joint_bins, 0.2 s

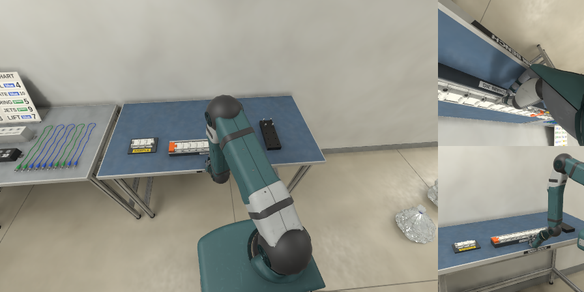R joints -14 61 123 -55 -150, 577 99 900, 99 -6 -9, -6 40 -92, 0, tips 15 37 125, 16 57 126, 6 45 64. Torso joints 768. Base. Camera 13 159 1713, 60 -12 -79, -19 -98 0

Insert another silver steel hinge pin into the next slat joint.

129 128 124 132 127 0 128 128 128 128 128 128 128 128 128 128 128 128 128
